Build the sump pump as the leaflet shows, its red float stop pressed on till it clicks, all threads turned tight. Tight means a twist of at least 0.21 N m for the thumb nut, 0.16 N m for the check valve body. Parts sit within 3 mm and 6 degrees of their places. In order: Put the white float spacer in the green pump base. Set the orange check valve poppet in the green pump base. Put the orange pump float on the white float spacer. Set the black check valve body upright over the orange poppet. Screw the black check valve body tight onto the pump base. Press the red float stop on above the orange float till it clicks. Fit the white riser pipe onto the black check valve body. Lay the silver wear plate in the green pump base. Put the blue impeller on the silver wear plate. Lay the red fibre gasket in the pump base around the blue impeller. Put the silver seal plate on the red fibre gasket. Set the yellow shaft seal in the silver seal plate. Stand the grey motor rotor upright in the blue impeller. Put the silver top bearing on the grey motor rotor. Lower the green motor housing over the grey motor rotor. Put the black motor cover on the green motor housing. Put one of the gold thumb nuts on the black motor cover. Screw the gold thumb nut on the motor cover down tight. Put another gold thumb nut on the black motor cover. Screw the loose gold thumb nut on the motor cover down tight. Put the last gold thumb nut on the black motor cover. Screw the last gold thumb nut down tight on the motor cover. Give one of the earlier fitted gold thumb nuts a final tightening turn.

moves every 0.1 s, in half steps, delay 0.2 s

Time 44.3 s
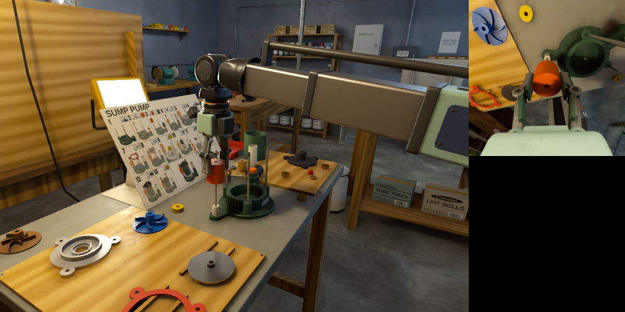C518 R489571427500600500571500570045e509517411

R500570500
R500558500
R500542500
R500524500
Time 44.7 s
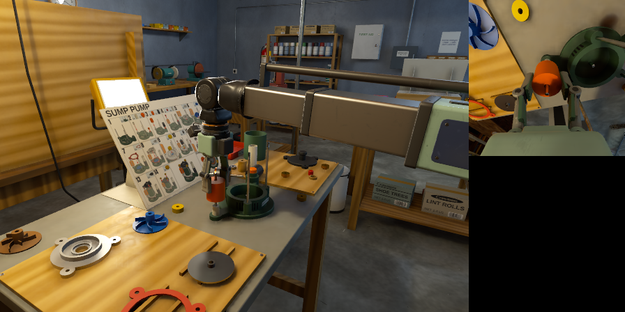C518 R489582427500600500571500570045e509525411

hold
hold
hold
R500500500500500500513
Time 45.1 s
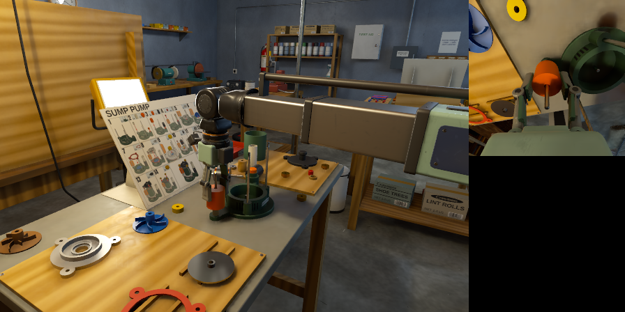C518 R489586427499600500571500570045e509530411

hold
hold
hold
hold
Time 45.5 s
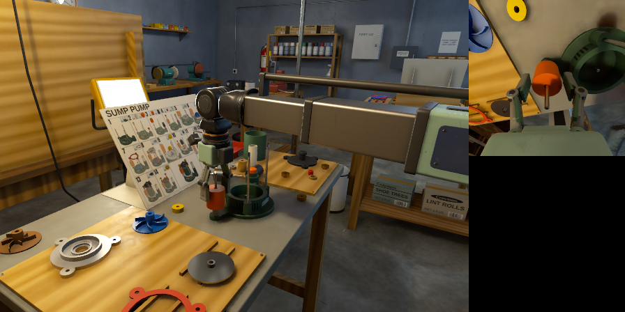C518 R489586427499600500571500570058e509530411

hold
R500464500
R500426500
R502392504500502500500
R505378509498504499500
R510374523496512499500
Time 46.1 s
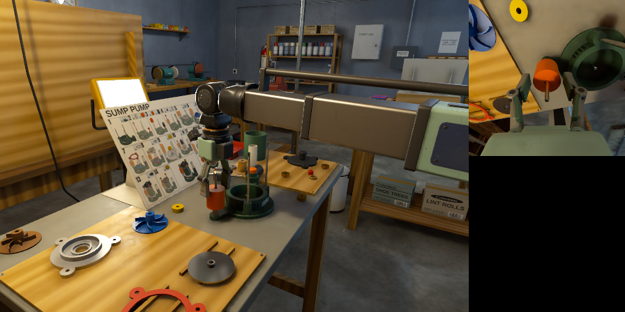C518 R489579427499600500571500570059e509521411

R516378535494520498500
R525394552491530498500
R530416566490536497504
R534444574487542497500
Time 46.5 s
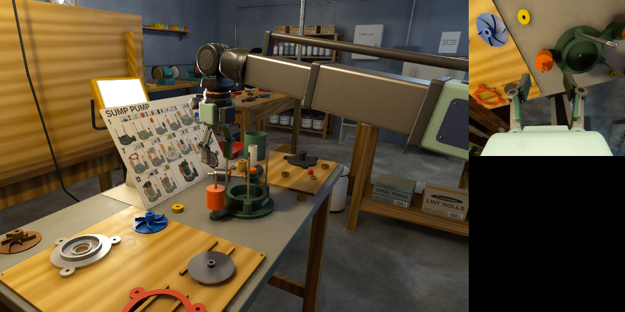C518 R490560430500600498575501566058e509507415

R536468578487544497500
R538486579487544497500
R536498578487544497500
R537506576487544497500
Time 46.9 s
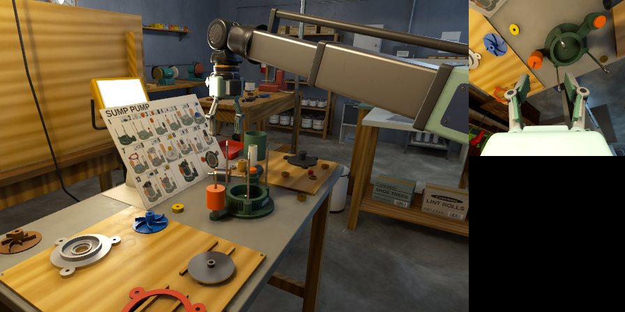C518 R496549442500600492588504547062e513497429

R536510578488544499500
R536510578488544499500
R536510578488544499500
R536512578487544497500
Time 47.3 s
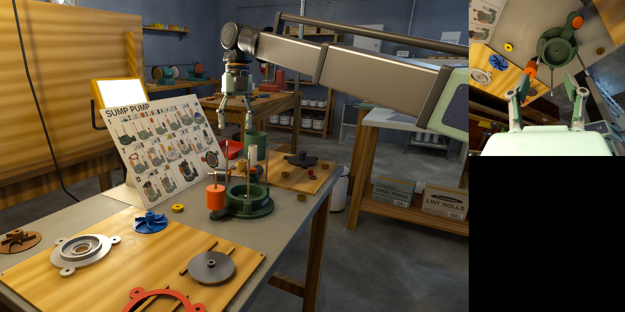C518 R503549457497599484598506519062e521498449

R536512578487544497500
R536518578487544497500
R536524578488544499500
R536540578488544499500
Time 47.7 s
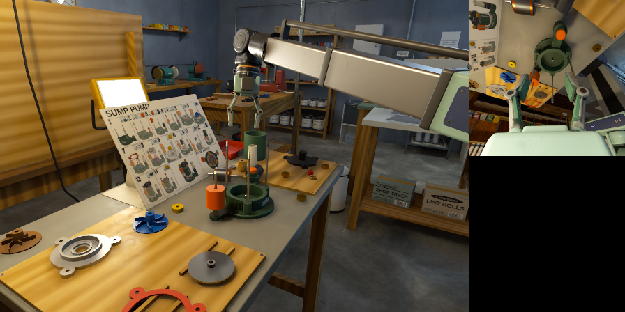C518 R509551470493597477600505492062e528500465

R534558577488542499500
R532582570488538499500
R528600559490534497500
R523616545493526500500
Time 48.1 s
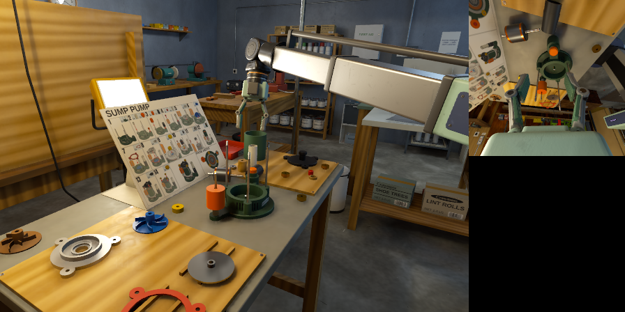C518 R515558483488595472594503467062e535509479

R516620532496518499500
R508606519
R504582508498504499500
R500550503500502500500
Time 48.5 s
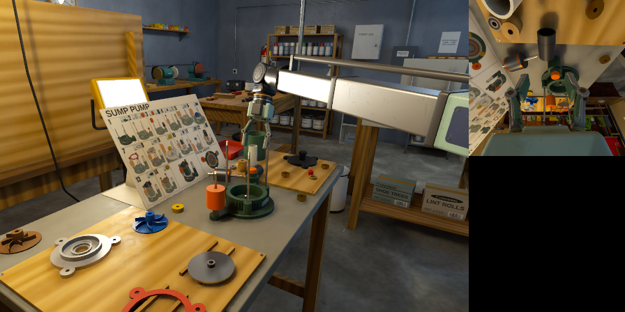C518 R518575490484594470589500454062e539523485

hold
hold
hold
hold
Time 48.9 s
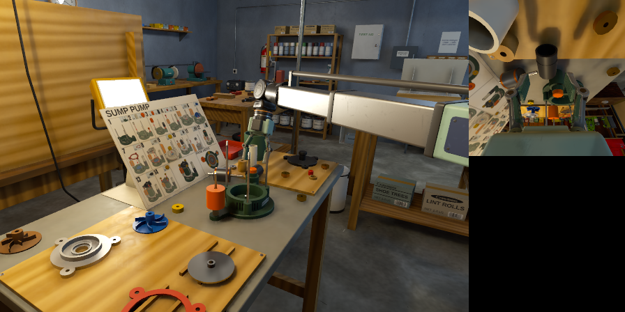C518 R519586492484594470588500452063e540533486

R501520498
R501538498
R501550498
R500550500
R500544500
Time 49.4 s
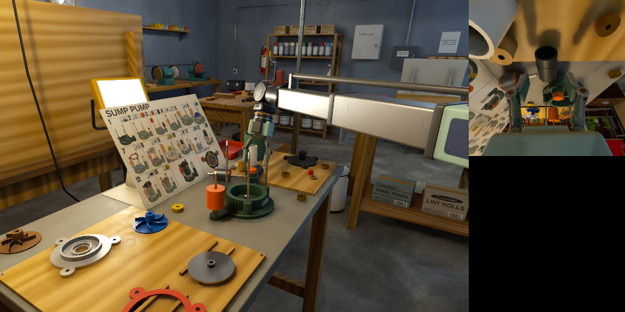C518 R519590491484594470588500452062e540537486

R500538500
R500524500
hold
hold
